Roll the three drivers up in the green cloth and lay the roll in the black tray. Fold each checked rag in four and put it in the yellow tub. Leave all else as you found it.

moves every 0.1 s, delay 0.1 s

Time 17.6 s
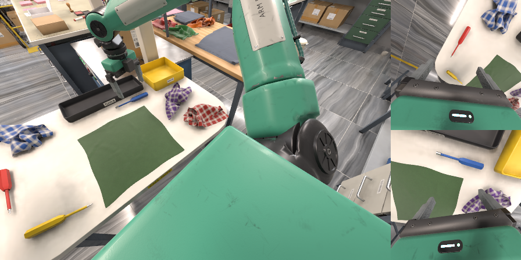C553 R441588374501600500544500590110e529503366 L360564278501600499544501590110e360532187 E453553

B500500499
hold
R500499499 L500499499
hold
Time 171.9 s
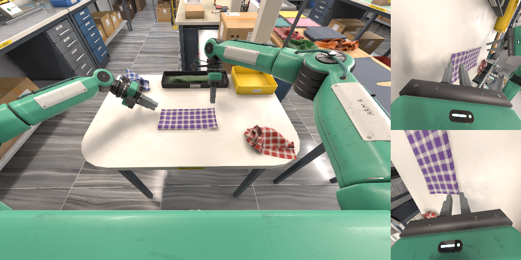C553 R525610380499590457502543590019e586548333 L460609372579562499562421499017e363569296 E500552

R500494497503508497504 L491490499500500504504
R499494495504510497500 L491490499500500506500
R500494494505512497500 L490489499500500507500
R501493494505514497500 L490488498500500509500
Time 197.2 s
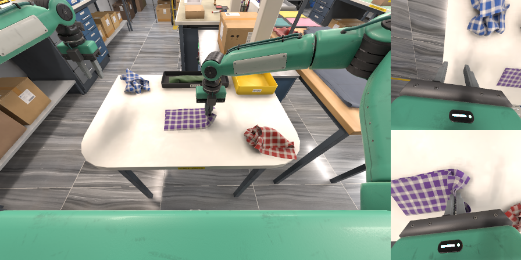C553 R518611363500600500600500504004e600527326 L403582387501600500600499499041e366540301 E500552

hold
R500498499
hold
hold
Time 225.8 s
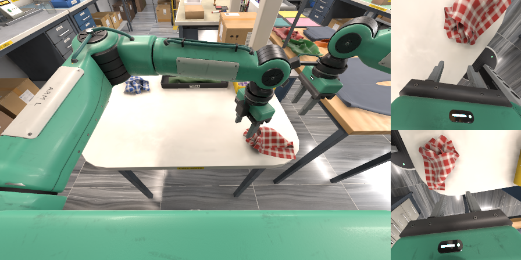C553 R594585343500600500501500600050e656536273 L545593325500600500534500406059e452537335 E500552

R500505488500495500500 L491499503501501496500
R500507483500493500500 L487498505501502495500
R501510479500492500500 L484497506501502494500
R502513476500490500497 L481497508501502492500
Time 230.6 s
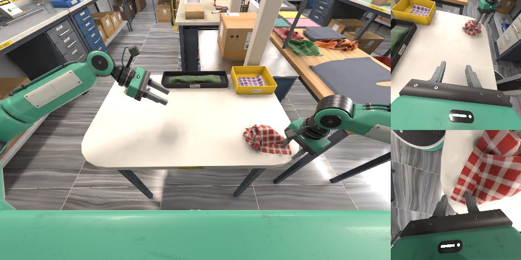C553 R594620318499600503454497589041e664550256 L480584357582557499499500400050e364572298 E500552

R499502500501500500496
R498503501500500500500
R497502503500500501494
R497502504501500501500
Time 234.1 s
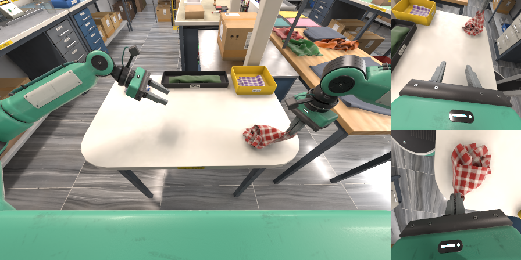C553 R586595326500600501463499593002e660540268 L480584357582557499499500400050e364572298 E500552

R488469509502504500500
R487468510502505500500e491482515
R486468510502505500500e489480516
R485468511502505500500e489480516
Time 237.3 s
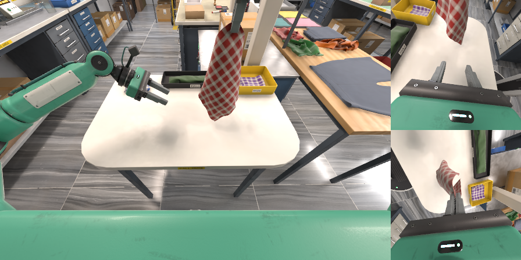C553 R531532363501597524501476597002e611498306 L480584356582557499499500400050e364572298 E500552

hold
hold
hold
hold
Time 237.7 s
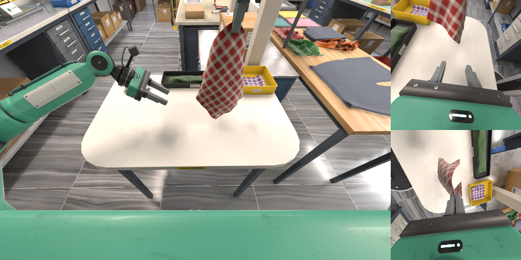C553 R531532364501597524501476597002e611498306 L480584356582557499499500400050e364572298 E500552

hold
hold
hold
hold
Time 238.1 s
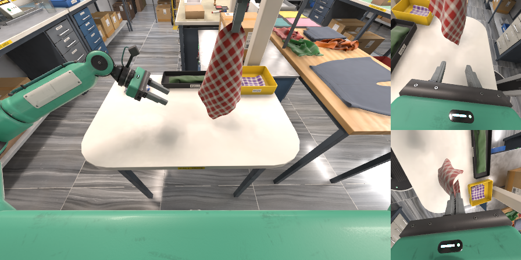C553 R531532364501597524501476597002e611498306 L480584356582557499499500400050e364572298 E500552

hold
hold
hold
hold
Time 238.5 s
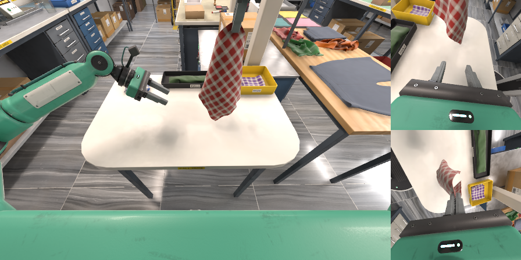C553 R531532364501597524501476597002e611498306 L480584356582557499499500400050e364572298 E500552

hold
hold
hold
hold
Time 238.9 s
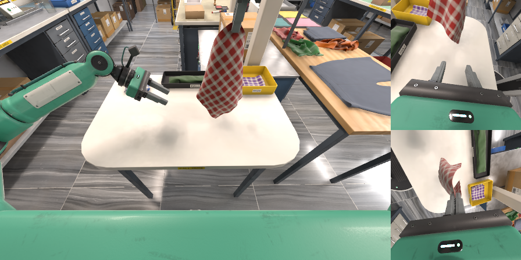C553 R531532364501597524501476597002e611498306 L480584356582557499499500400050e364572298 E500552

hold
hold
hold
hold
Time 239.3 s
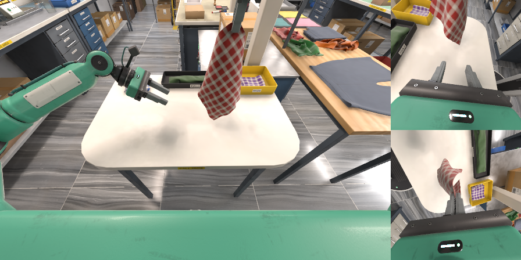C553 R531532364501597524501476597002e611498306 L480584356582557499499500400050e364572298 E500552

hold
hold
hold
hold
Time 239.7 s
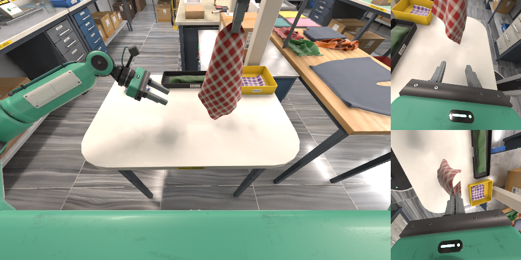C553 R531532364501597524501476597002e611498306 L480584356582557499499500400050e364572298 E500552

hold
hold
hold
hold
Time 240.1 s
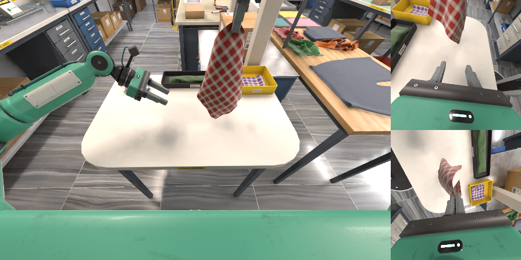C553 R531532364501597524501476597002e611498306 L480584356582557499499500400050e364572298 E500552

hold
hold
hold
hold
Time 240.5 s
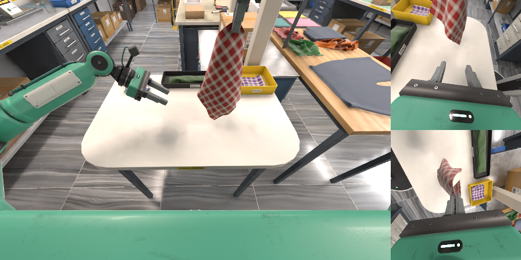C553 R531532364501597524501476597002e611498306 L480584356582557499499500400050e364572298 E500552

hold
hold
hold
hold
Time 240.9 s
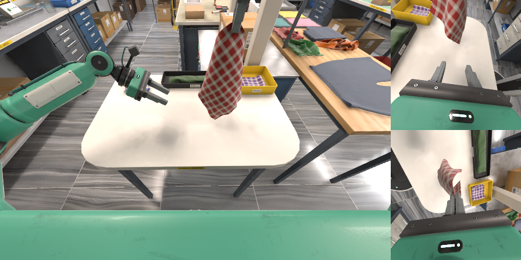C553 R531532364501597524501476597002e611498306 L480584356582557499499500400050e364572298 E500552

hold
hold
hold
hold
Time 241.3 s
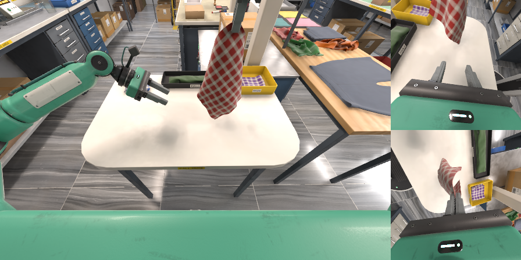C553 R531532364501597524501476597002e611498306 L480584356582557499499500400050e364572298 E500552

hold
R501499499500499500500
R501499499500498500500 L501499499
R501500499500497500500 L502499499
R501500499500496499500 L502498499500501500500
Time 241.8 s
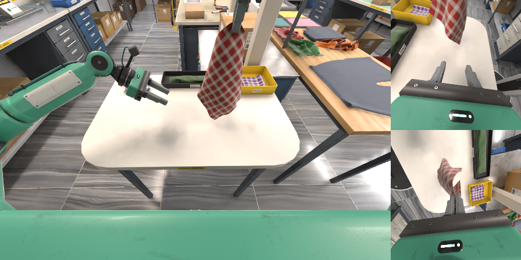C553 R531533364500597524498476597002e611498306 L480584356582557499499500400050e365572298 E500552

R501499500500494499500 L503497499
R501499500500492499500 L503497500500501499500
R502500500500491498500e500501501 L503497500500501499500
R502500500500490498500 L504497499500502499500
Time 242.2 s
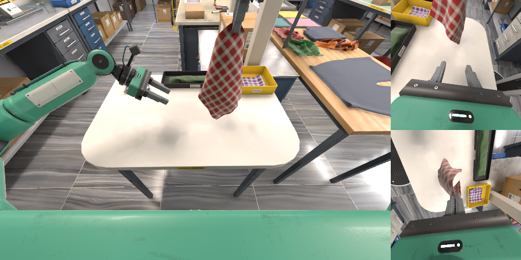C553 R531533364500597523485477596002e612499306 L481583357583556497497500400050e365572299 E500552

R501499500500489498500 L505496499
R501499500500487498500 L505496499500502499500
R501499501500486497500 L504495500
R502499501500485497500 L504495500500502499500
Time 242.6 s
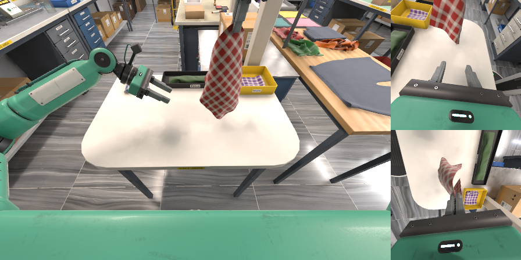C553 R532533365499597523468478592002e612501307 L482582357583555495495500400050e367573300 E500552

R501500501500485497500 L505495500500502499500
R502500501500484497500e499503502 L506495499500502499500
R502499501500483497500 L506495499500502499500
R502499501500483497500 L505495500500502499500
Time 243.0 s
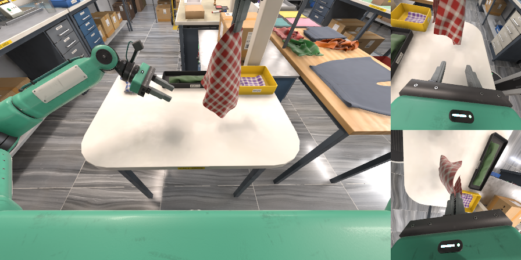C553 R532533366498598522446481582002e612502308 L485580357584554493492499400050e369573303 E500552

R501500501500483497500 L505495500500502499500
R501500501499482496500 L506495500500503499500
R502499501499481496500 L506494500500503499500e506498507
R502499501500481496500 L506494500500503499500
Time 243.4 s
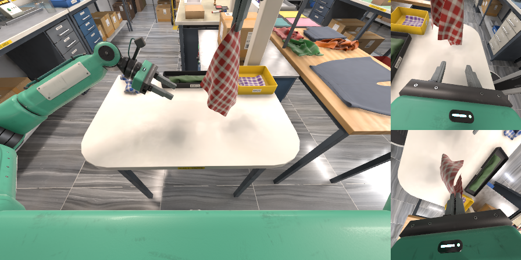C553 R532533367498598520426485565002e612504310 L487578357584553489488499401050e371573305 E500552

R502499501500481497500e499503503 L506494500500502499500
R502500501499481497500 L506494500500502499500
R502500502499481496500 L506495500500502499500
R502500502500481496500 L506495499500503499500
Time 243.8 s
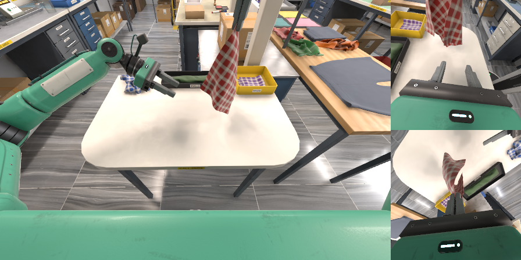C553 R533533368497598518410490542002e611506311 L489576358585551486484499401050e373572307 E500552

R501500501500482497500 L506495499500503499500
R502499501500482497500e498503503 L506494500500502499500
R502499501500482496500 L506495500500502499500
R502499501500483496500 L505495500500502499500
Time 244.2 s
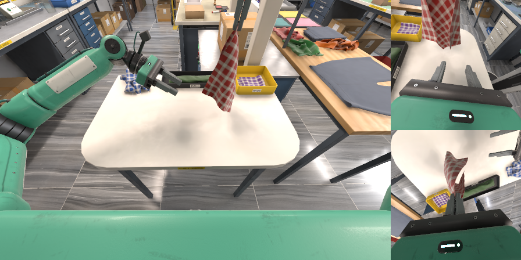C553 R534533369498599517401495516002e611507312 L491574358585550483481500402050e376573309 E500552

R501500501499484497500 L505495499500502499500
R501500501499484497500 L505495499500502499500
R501499500500485497500 L505496500500502499500
R502499500500486497500e498501502 L504496500500502499500
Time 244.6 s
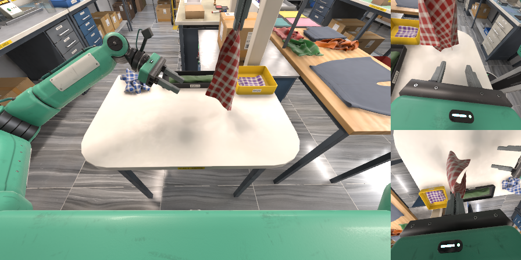C553 R534534370499599515400500493002e610509313 L493573358585549480478500403050e378573311 E500552

R502499500500487498500 L504495499500502499500
R501499501500488498500 L504495499500502499500
R501500501500489498500 L504496500
R501500500499490498500 L503497500500501499500
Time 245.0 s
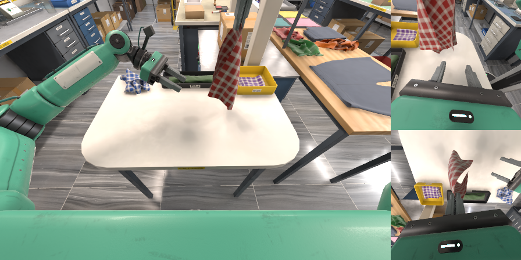C553 R535534370499599515403503475002e609509314 L495571358585548478475500403050e380573313 E500552

R501499499499491498500 L502498499
R501499499500493499500 L502498499500501500500
R501499500500495499500 L502497499500501500500
R501499500500496499500 L502498499
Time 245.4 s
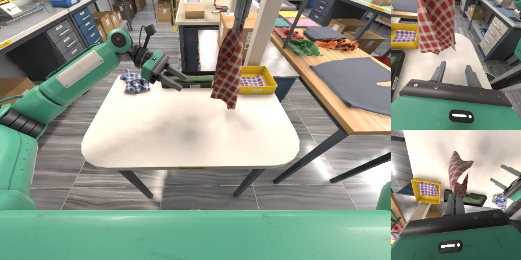C553 R535534371500599514407505464002e609510315 L496571359585547477474500404050e381573314 E500552

R501499499
hold
hold
R500499499500499500500
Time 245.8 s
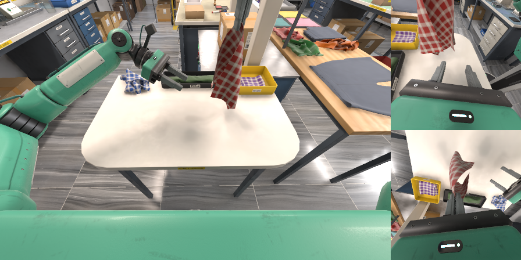C553 R535534371500599514407505463002e609510315 L496571359585547477474500404050e381573314 E500552

hold
hold
hold
hold
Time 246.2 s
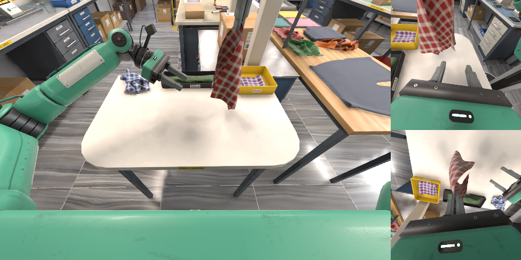C553 R535534371500599513408505462002e609510315 L496571359585547477474500404050e381573314 E500552

R500499498
hold
hold
hold
hold
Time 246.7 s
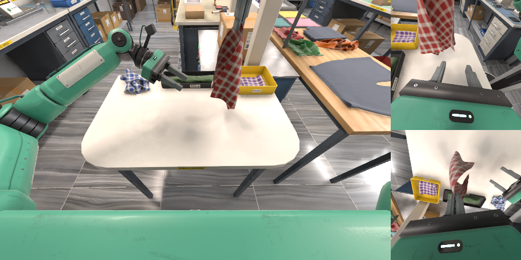C553 R535534371500599513408505462002e609510315 L496571359585547477474500404050e381573314 E500552

hold
hold
L503499498500498499497
L506500496500495498494
L510502494500492497500
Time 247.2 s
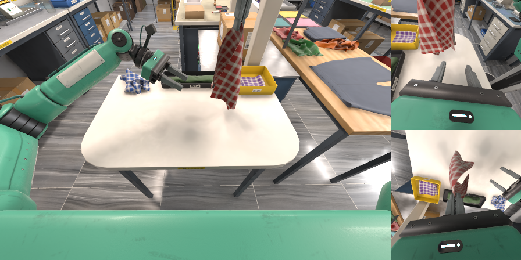C553 R535534371500599513408505462002e609510315 L497571358586546478476500403044e380574313 E500552

L513503492500488496497
L517504491500485495500e490503491
Re499498499 L519504491500485494496e492501493
L520505492500486494500
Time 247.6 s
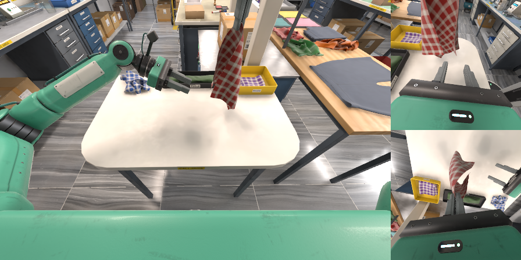C553 R535534371500599513408505462002e609510315 L503572355591541495494500400037e376575309 E500552

L521505492500487495497
L520505493500490496500
L519504495500493497500
L519505497
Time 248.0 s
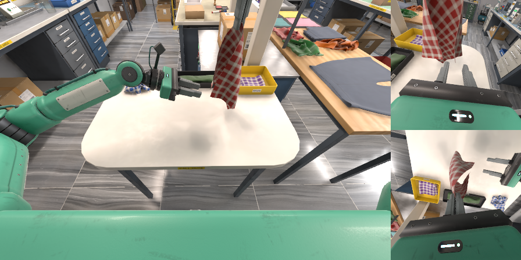C553 R535534371500599514408505462002e609509314 L511575353593534510511500401034e377574310 E500552

L519506499
L520507501e514500512
L521507502
L520506503
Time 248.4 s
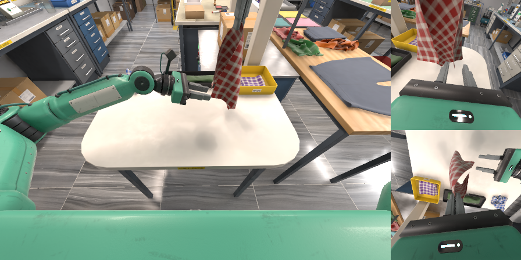C553 R535534371500599513408505462002e609509314 L520578353593534512513500401034e383574315 E500552

L518505502
L513504501
L508503501
L504501499
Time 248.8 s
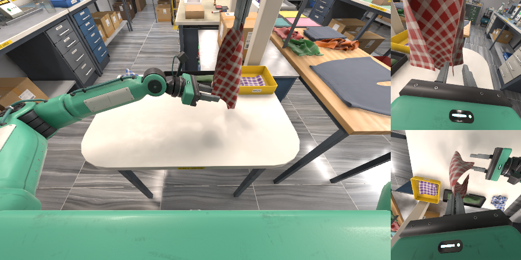C553 R535534371500599513408505462002e609509314 L526580354593534512513500401034e387575318 E500552

hold
hold
hold
L500499499501500500492
hold
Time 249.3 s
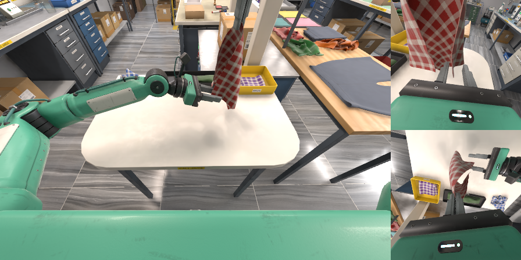C553 R535534371500599513408505462002e609509314 L527581354593534512513500401034e388575318 E500552

hold
hold
L500499499500500500494
hold
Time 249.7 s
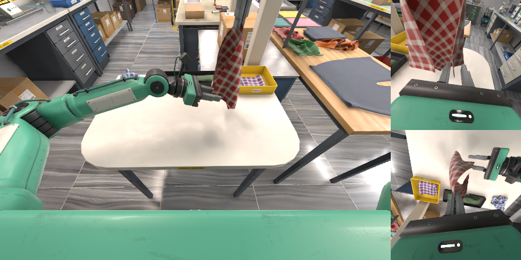C553 R535534371500599513408505462002e609509314 L527581354593534512513500401020e388575318 E500552

hold
hold
L500500499500500500494
hold
hold
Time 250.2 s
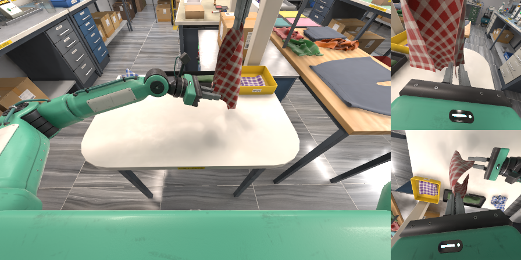C553 R535534371500599513408505462002e609509314 L527581354593534512513500401014e388576318 E500552

hold
L501499498500500500486
hold
hold
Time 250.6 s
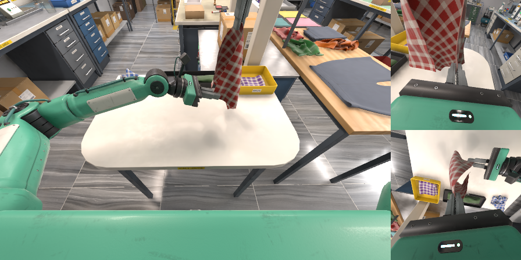C553 R535534371500599513408505462002e609509314 L527581354593534512513500401002e388575318 E500552

hold
hold
hold
hold
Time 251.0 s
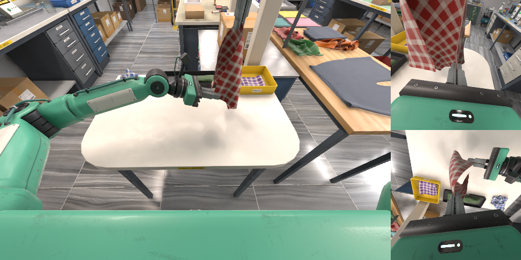C553 R535534371500599513408505462002e609509314 L527581354593534512513500401002e388575318 E500552

L500499499
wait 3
R500500499500502501500 L498499499500500501500
R500500499500504501500 L495498500500500502500
R499501500500506502500 L491497501500500503500
R498502500500509502500 L488497502500500504500
R499503501500512503500 L485497503500500506500
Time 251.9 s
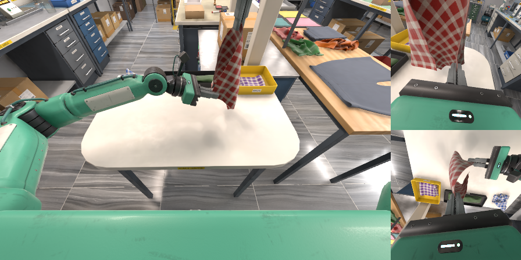C553 R534534371499599513405503469002e609510315 L524580355592537512513500401002e386573317 E500552

R499504501500514504500 L482497504500500507500
R499505501500516505500 L480496505500500508500
R498505502500518505500 L479496505500500508500e492484497
R498505502500519505500 L478495505499500509500e492484497
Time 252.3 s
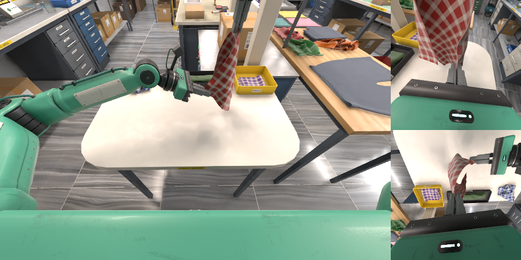C553 R534537372496599514401497490002e610511315 L516579357588546512513502401002e382568316 E500552

R498505502500518505500 L478495506499500509500e493487497
R498505502500518505500 L480495506500500509500e495487498
R499505502499518505500 L481494506500500509500
R499504501499517506500e502501499 L482494505500500510500
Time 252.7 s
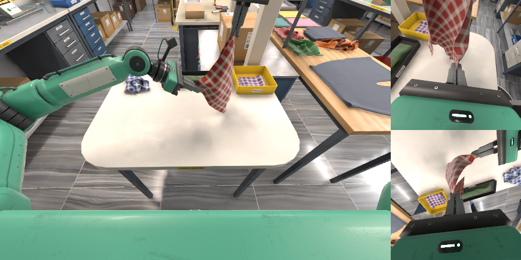C553 R533539374493599515402490518002e611512314 L507578360581558512512503401002e379562314 E500552

R499504501498516506500 L483494506500500510500
R499504502498517507500 L483493507500500510500
R498505502498517507500 L483491507501500510500
R498505502498517508500 L483490507501500511500
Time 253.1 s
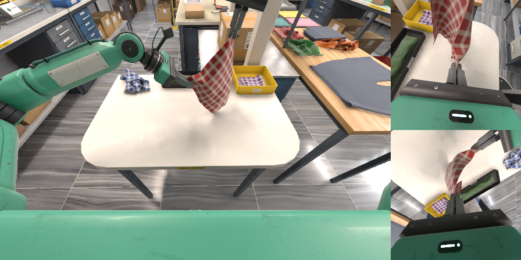C553 R533541375487598515411482542002e613513314 L499575363572569511511505401002e379555315 E500552

R498505502497518508500 L484489507501500512500
R499505502497518508500e504504500 L484488508501500512500
R499505502497517507500e505502498 L485488508501500512500
R499504501498517507500 L486489508501500512500
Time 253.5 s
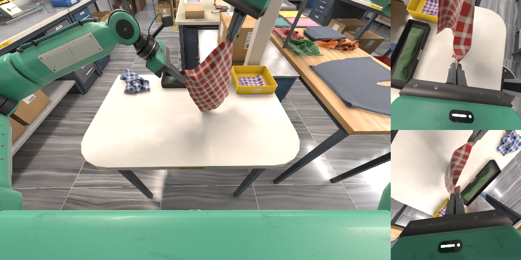C553 R532544376480597515427475564002e616515313 L492570367559580512510508401002e381547316 E500552

R499504501498516507500 L487489507501500511500
R499504502497515507500 L489489507501500510500
R499504502496514507500 L491489507501501510500e509482504
R499505502496514506500 L491488508501501510500
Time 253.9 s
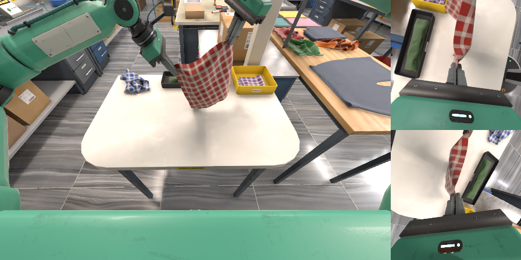C553 R531546377474595517447471580002e618517313 L487566371546588513508511401002e384540317 E500552

R498504501495515506500 L492488507501500510500
R498504501495515507500 L492487507501500510500
R498504501495515507500 L491487508501500510500
R499504501495514507500e502503500 L492487508502501510500
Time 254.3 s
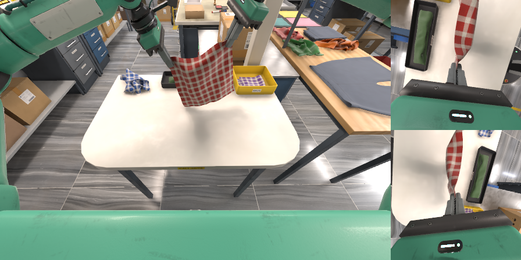C553 R530549379468593517469473591002e620519313 L483561374533593514506513401002e389533319 E500552

R499504502495514507500e502503500 L493487507502501510500
R499504501495513506500e502505501 L493487507501500509500
R499504501495512506500e502505501 L493488507501500508500
R498503501496511506500 L494489506501501508500
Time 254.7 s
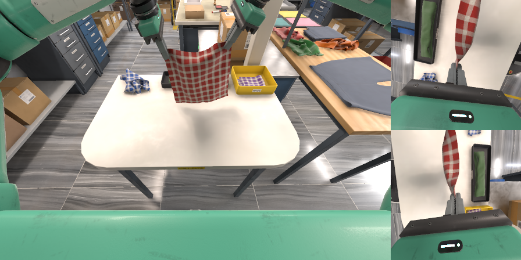C553 R530551380463591517490478597002e621520312 L480556378520597516503515401002e394527321 E500552

R498502501497510505500 L495490505501500507500
R499502500497508503500 L497491504501500506500
R500501500497507503500 L497493502501500504500
R500500500 L498496501501500503500
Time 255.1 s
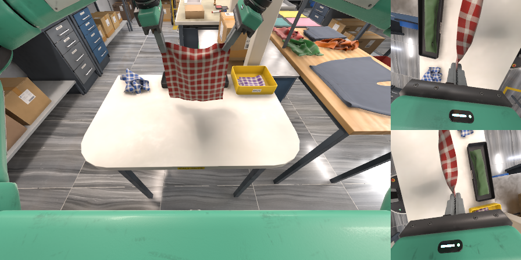C553 R529552380459590517505483598002e622521312 L479552381510598517501517401002e398523321 E500552

R500500500500502501500 L498497500
hold
R500499499500501500500
L500499499
